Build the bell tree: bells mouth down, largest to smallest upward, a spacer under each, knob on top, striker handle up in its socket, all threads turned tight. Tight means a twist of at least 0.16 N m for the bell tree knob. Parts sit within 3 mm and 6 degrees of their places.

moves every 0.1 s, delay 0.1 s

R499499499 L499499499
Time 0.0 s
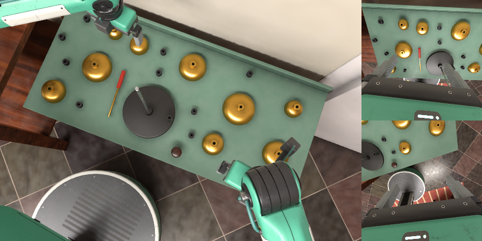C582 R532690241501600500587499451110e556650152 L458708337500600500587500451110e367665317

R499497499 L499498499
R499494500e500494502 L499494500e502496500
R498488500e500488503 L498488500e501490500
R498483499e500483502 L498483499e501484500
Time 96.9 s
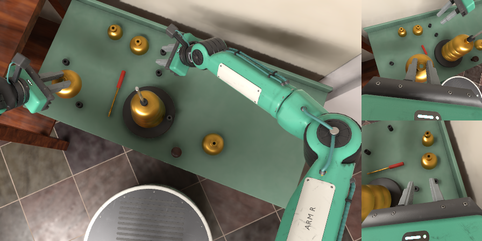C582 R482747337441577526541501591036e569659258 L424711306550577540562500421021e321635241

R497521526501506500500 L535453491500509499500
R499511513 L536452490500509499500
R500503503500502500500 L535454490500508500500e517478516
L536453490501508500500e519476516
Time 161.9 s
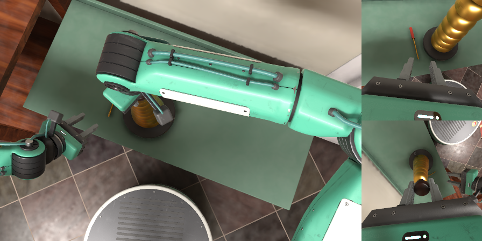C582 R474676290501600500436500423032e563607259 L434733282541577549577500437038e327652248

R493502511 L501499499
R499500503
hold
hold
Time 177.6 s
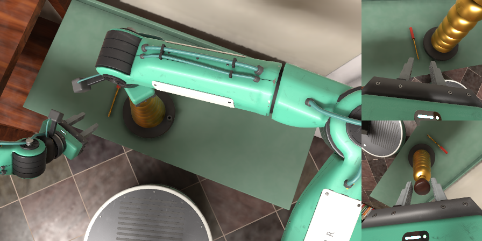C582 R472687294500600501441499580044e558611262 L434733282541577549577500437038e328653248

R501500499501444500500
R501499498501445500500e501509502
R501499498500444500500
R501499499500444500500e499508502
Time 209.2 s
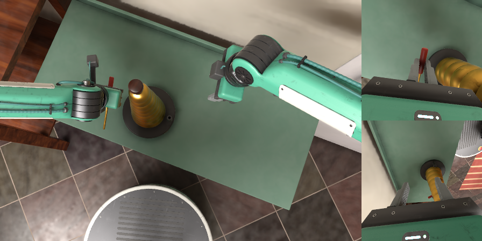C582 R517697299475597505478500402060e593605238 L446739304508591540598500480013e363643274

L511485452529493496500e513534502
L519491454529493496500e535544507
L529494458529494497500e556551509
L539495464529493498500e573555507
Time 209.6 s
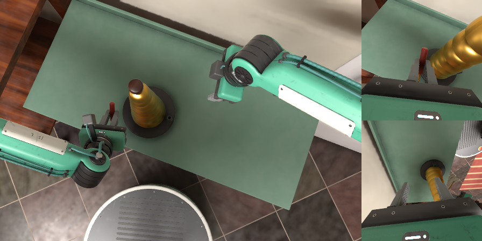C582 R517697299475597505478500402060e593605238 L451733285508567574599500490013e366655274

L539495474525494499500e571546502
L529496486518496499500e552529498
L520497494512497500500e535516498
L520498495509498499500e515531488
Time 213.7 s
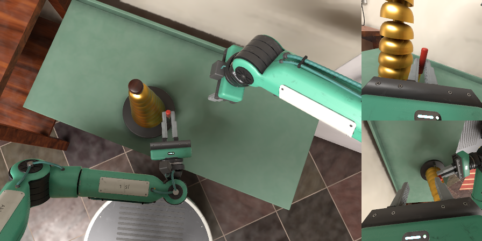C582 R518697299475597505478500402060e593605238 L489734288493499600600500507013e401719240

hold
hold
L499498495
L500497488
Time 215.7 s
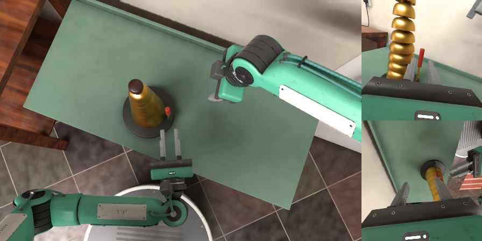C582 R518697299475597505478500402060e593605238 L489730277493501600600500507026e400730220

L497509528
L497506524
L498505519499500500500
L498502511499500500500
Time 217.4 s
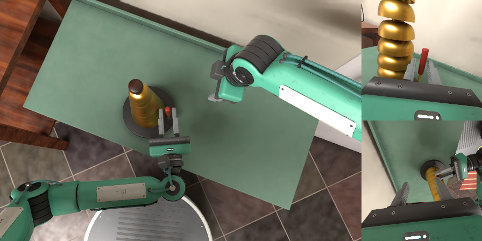C582 R518697299475597505478500402060e593605238 L488734291493504600600499507021e400727226

hold
L500497498501500500500
L500494494504500501500
L501494493505500501500
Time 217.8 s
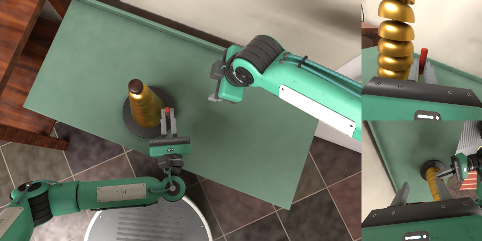C582 R518697299475597505478500402060e593605238 L488734290493503600600499507013e400727226

L500498495
L499502498
L499504499
L499504499
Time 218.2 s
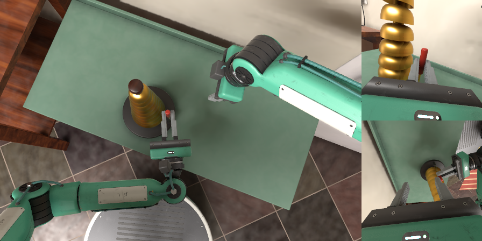C582 R518697299475597505478500402060e593605238 L489734289493499600600499507013e400727225

hold
hold
L499500499499500500510
hold
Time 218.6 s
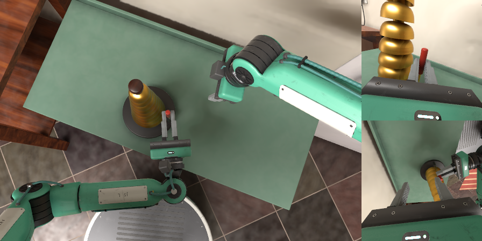C582 R518697299475597506478500402060e593605238 L489734289493499600600499507013e400728225

hold
hold
L499498495
L500497488
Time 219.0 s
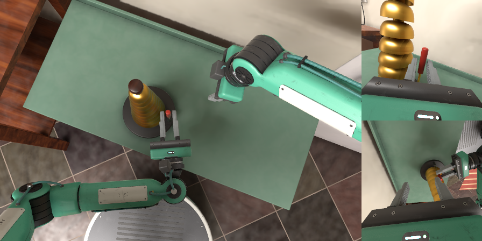C582 R518697299475597505478500402060e593605238 L489734289493500600600500507023e400728225

L501495479e500502496
L501493471
L501489468
L501484468
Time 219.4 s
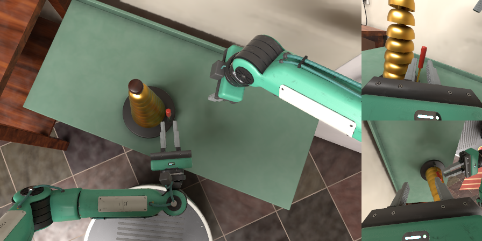C582 R518697299475597505478500402060e593605238 L489733280493500600600500507023e400729223

L501483473
L501486479
L500490488e502500500
hold
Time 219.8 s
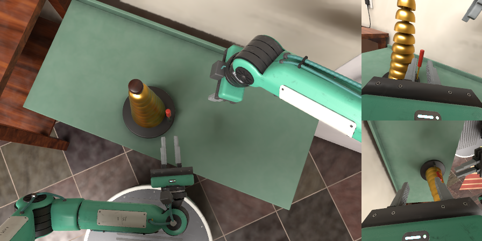C582 R518697299475597505478500402060e593605238 L490726269493500600600500507023e401731218

L499498499
hold
hold
hold
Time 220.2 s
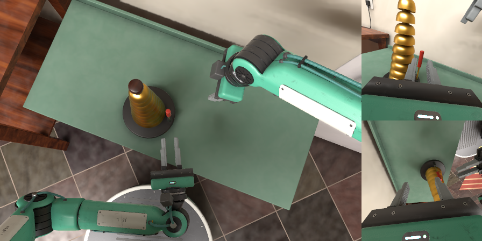C582 R518697299475597505478500402060e593605238 L490726269493500600600500507023e401730218

hold
hold
hold
hold
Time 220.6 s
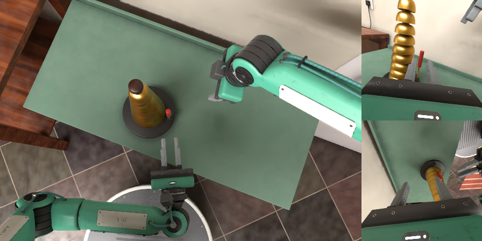C582 R518697299475597505478500402060e593605238 L490726269493500600600500507023e401730218

done
